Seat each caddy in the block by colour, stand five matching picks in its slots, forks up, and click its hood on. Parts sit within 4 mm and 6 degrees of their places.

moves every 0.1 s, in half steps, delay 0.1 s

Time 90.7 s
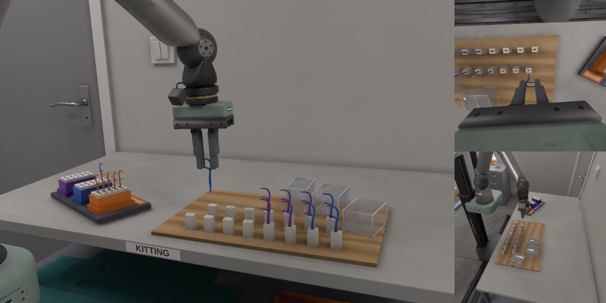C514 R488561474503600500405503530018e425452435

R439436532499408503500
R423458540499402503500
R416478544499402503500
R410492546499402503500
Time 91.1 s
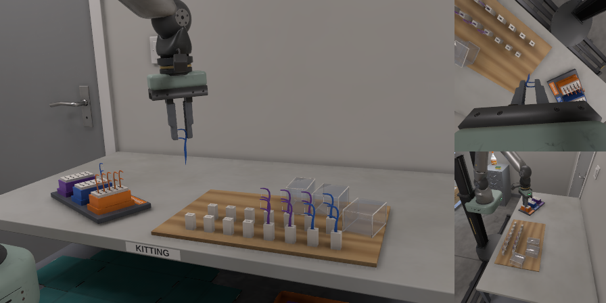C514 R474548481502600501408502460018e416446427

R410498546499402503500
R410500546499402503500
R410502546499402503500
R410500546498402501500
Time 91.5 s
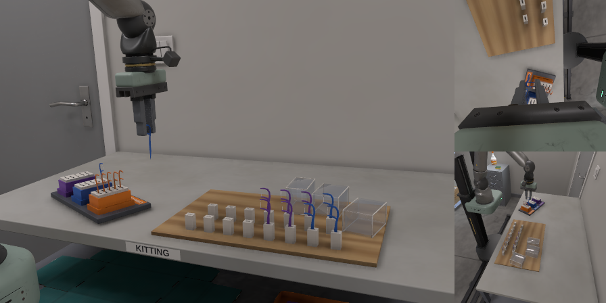C514 R454548491500600500460500408018e411445425

R410498546498402501500
R412500546498402501500
R416508544498404501500e501504516
R420516543498412501500
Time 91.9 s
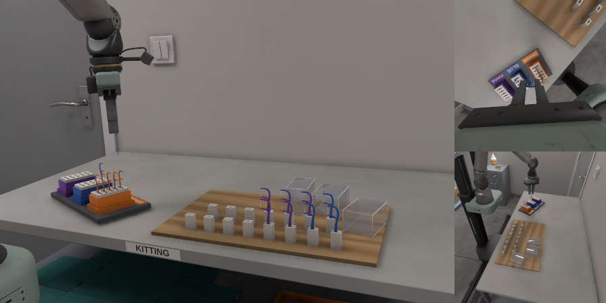C514 R434548501501600499534498406018e408445427

R437528533500442500500
R455542522500472500500
R477546512501490502500
R493544505501498502500
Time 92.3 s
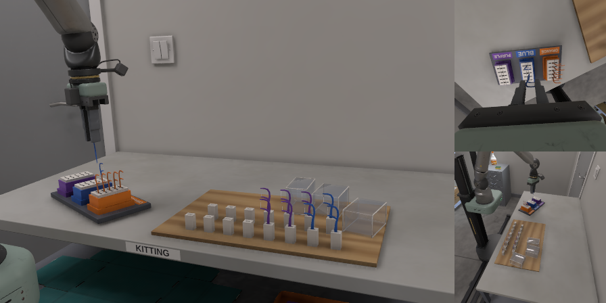C514 R421555508501600498566498425018e409447433

R500536500
R500526500
R500514500
R502506499
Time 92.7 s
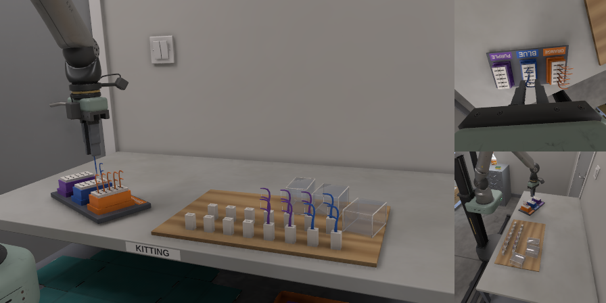C514 R421562508501600498567498425018e411449437

hold
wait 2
R500500500
R498504501
R498508501
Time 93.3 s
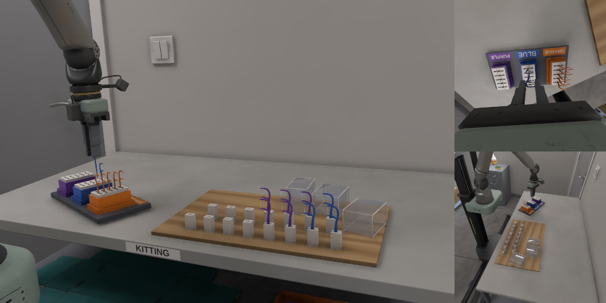C514 R421563508501600498566498425018e411449438

R500510500
R500510500
R500510500
R499512498
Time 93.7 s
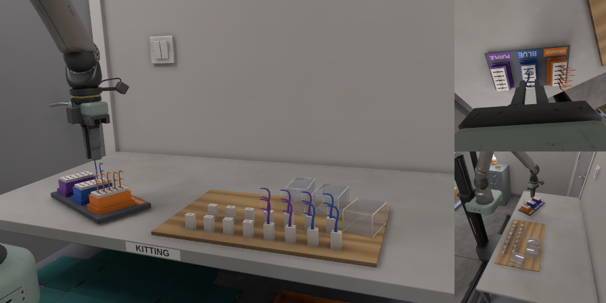C514 R421564508501600498567498425018e411450439

R499512498
R500512500
R500512500
R500510500
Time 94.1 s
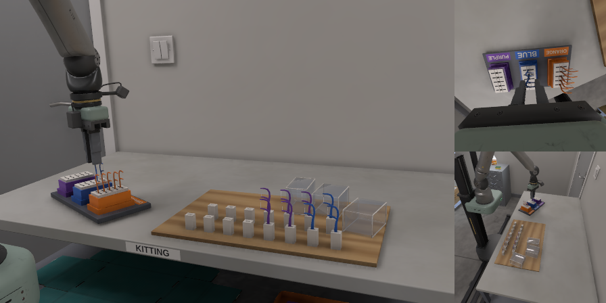C514 R421567508501600498566498425018e412450440

R500510500
R500512500
R500512500
R500510500
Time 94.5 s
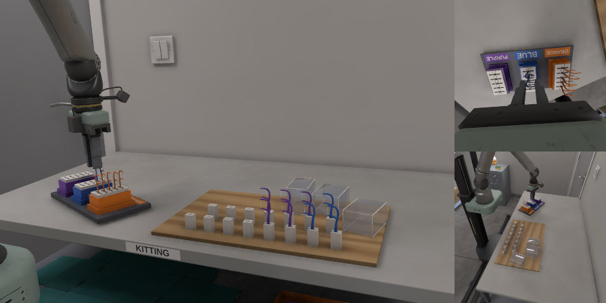C514 R421570508501600498566498425018e413451441

R500510500
R500512500
R500510500
hold
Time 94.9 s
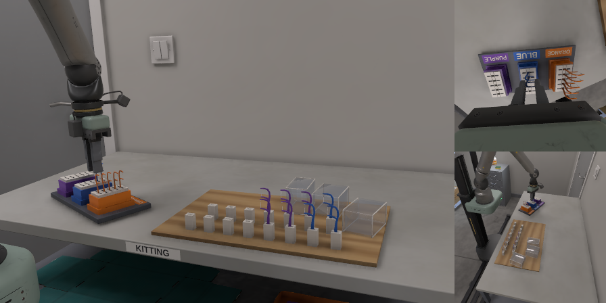C514 R421572508501600498566498425018e413452443

hold
R500500500500500500510
hold
hold
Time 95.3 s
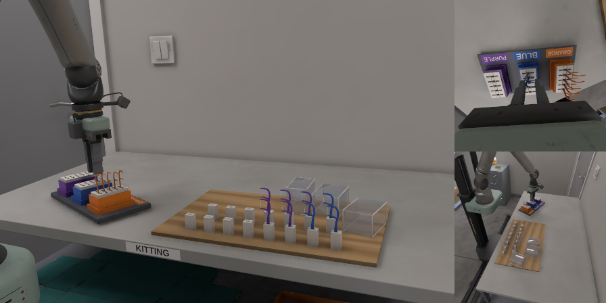C514 R421573508501600498566498425029e413452443

hold
R500498500
R500484500
R502466499
R507450495
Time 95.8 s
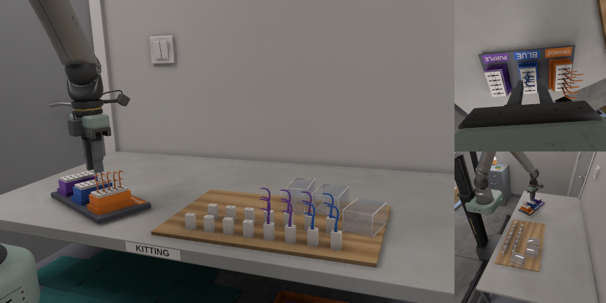C514 R421570508501600498566498425028e413451442

R516442490500504500500
R540448475500520500500
R566462458500538500500
R585478447500558500500
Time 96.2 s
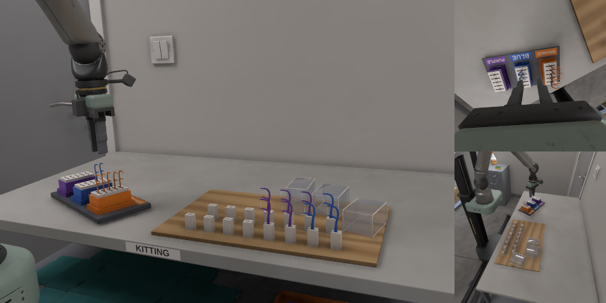C514 R427559504501600499558499419028e411448434

R594490442500572500500
R597498439501576502500
R597500439503576501500
R597500439502576499500
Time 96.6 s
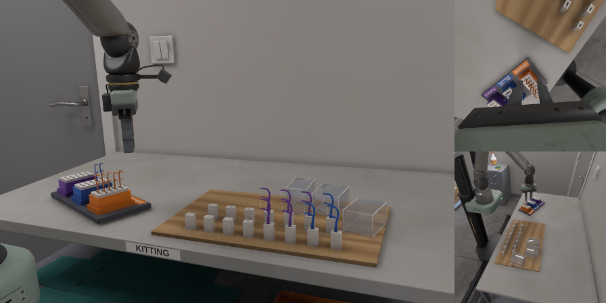C514 R448557491499600499508499400028e412446428

R598500440499576498500
R598502440499576498500
R597500439501576497500
R597500439501576497500
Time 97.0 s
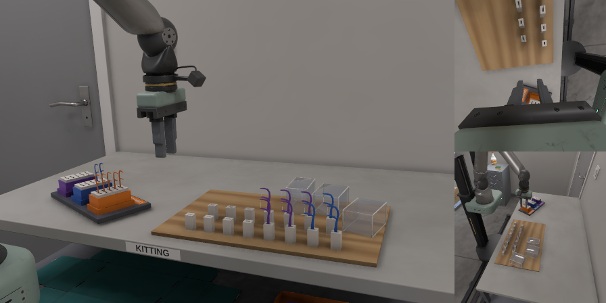C514 R470557478500600500451500413028e416446426

R598500440501576497500
R598500440501574497500e541512503
R597500439499574498500e546516503
R599500438499576498500
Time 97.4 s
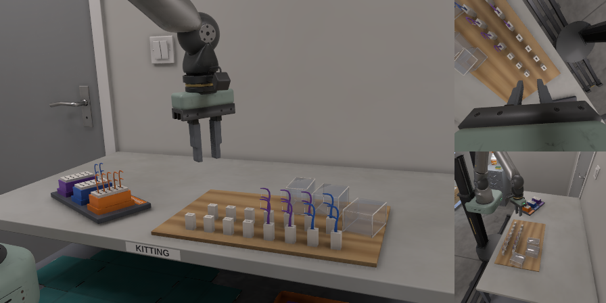C514 R492557464501600501411502454028e424448426

R598500440499576498500
R597500439501576497500
R597502439499574498500
R594504442499562498500
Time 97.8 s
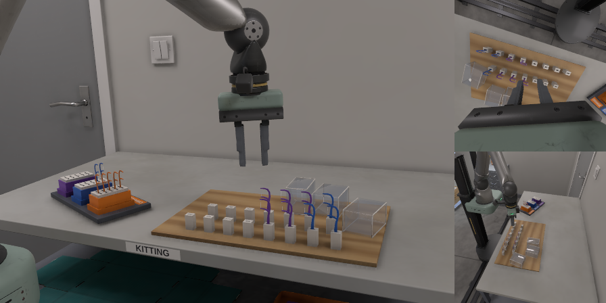C514 R514557451502600500401502511028e435454429

R589508446499546496500
R573518453499524498500
R554530466
R529534481
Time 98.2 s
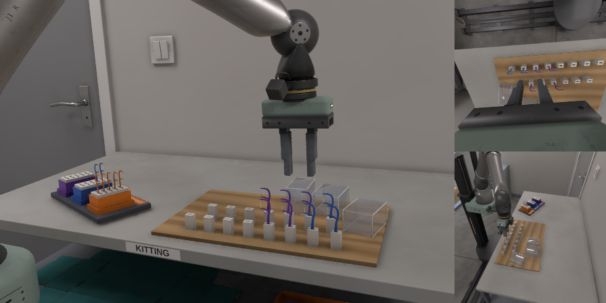C514 R531560440502600499408503539028e447462431

R512532492
R502524499
R500514500
R498508501
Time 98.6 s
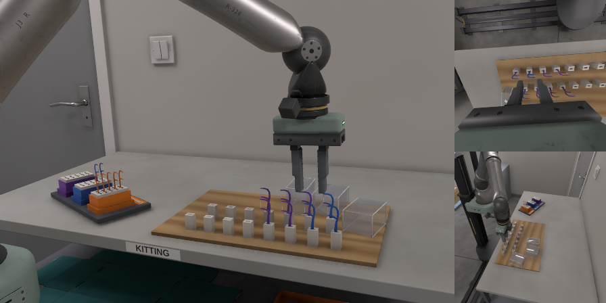C514 R534566438503600499408503538028e452466432

R500506500
hold
hold
hold
R500512500
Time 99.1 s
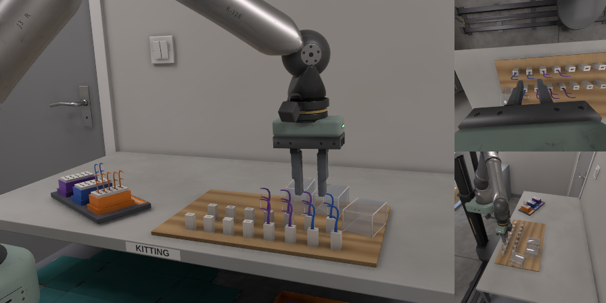C514 R534567438503600499408503538028e453466432

R500524500499502498500
R500532500
R498532501
R500528500
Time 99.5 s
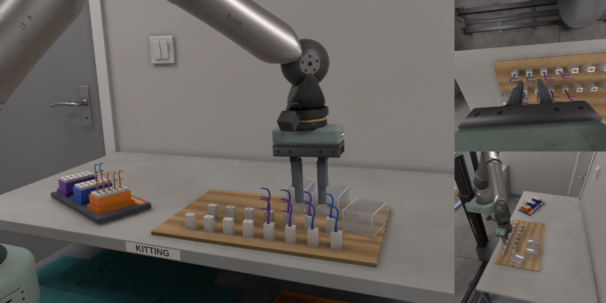C514 R534571438504600499408504539028e454467433

R500520500
hold
hold
R500500500
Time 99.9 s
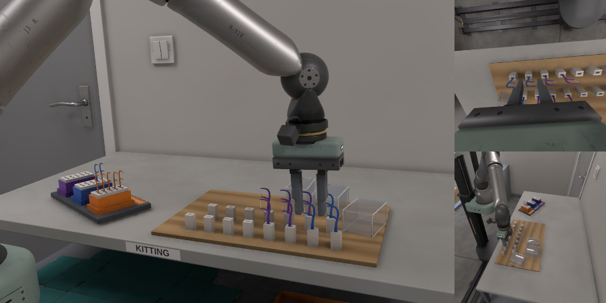C514 R534576438504600499408504539028e456469433

hold
R500500500500500500489
hold
hold
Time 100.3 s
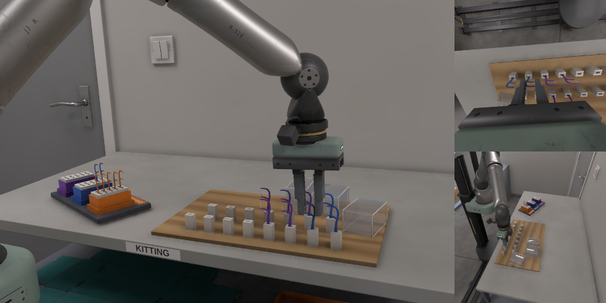C514 R534576438504600499408504539019e456469433

hold
R500498500
R500484500
R500464500
R498438501
R493418505500498500500
